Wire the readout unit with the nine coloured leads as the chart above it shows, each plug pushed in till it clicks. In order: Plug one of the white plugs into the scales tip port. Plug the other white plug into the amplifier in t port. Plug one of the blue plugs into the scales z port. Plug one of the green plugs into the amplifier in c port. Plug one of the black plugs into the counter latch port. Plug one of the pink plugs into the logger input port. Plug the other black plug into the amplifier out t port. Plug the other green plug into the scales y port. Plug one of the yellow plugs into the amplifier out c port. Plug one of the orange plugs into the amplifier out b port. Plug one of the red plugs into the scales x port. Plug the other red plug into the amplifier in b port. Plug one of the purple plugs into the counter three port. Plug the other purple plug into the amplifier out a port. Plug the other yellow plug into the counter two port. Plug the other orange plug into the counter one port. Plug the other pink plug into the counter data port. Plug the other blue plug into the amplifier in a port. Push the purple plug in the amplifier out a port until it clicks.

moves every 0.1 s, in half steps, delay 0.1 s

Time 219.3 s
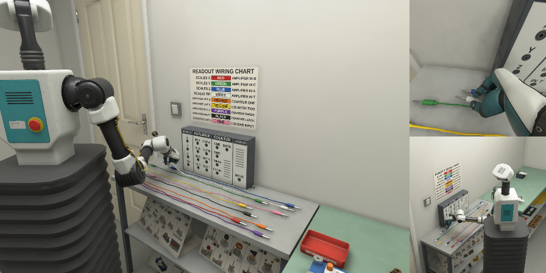C515 R445632585468586540580502560002t514532624i516552626m506545564r490541557l478542551e425600474

R517476459500558500500r500502499
R518488463500558498500
R518496467500560498500
R518498467500562498500
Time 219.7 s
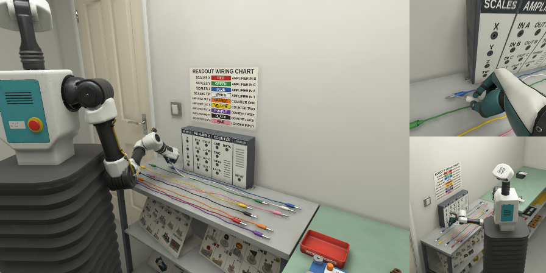C515 R450628577487586549597502523002t514532624i516552626m506545563r490543556l478542551e418602470

R518496469500560498500
R518498469500560498500
R518500471500560498500
R518502475500560500500
